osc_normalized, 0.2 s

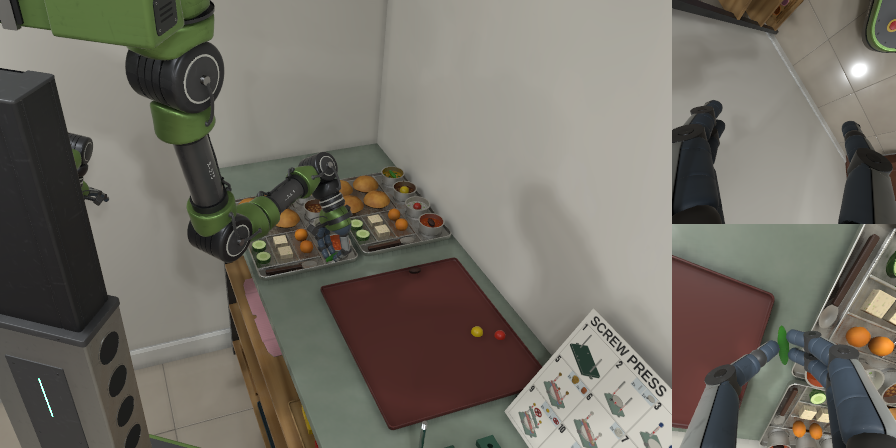R 440 -403 946, 3 5 -100, 49 87 6, 8, tips 0 -14 146, 12 11 147, -12 11 147. L 414 293 927, 37 7 -93, -93 11 -36, 126, tips 0 75 145, 12 -74 147, -12 -74 147. Base. Camera -820 -727 2002, 78 20 -59, 26 -96 3

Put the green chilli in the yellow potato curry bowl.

[0.225, 0.116, 0.117, -0.012, 0.008, 0.198, 1.00, 0.000, 0.000, 0.000, 0.000, 0.000, 0.000, 0.000, 0.000, 0.000, 0.002, 0.001, -0.001, 0.000, 0.000, 0.000, -1.00, 0.000, 0.000, 0.000, 0.000, 0.000, 0.000, 0.000, 0.000, 0.000, 0.000, 0.000, 0.000]
